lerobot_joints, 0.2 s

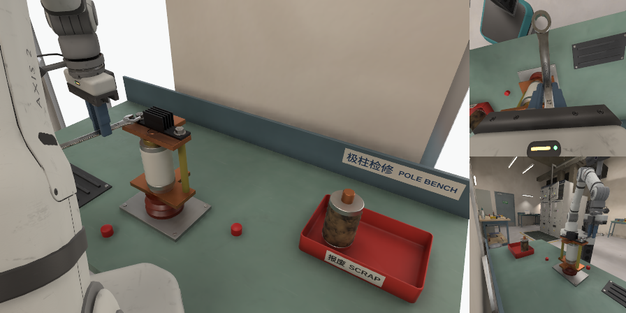R joints -89 25 103 0 52 -123, 74 516 262, 1 0 -100, -52 85 0, 18. Torso joints 526. Base. Camera 162 -135 594, 25 79 -56, 95 -30 0
{"j1.pos": -88.5, "j2.pos": 24.8, "j3.pos": 103.2, "j4.pos": -0.4, "j5.pos": 52.1, "j6.pos": -122.7, "grip.pos": 16, "t1.pos": 525.9, "forward.pos": 0.0, "left.pos": 0.0, "turn_left.pos": 0.0}

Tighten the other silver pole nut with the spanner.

{"j1.pos": -88.0, "j2.pos": 25.3, "j3.pos": 102.4, "j4.pos": -0.1, "j5.pos": 52.5, "j6.pos": -123.1, "grip.pos": 0, "t1.pos": 525.9, "forward.pos": -0.1, "left.pos": 0.0, "turn_left.pos": 0.0}
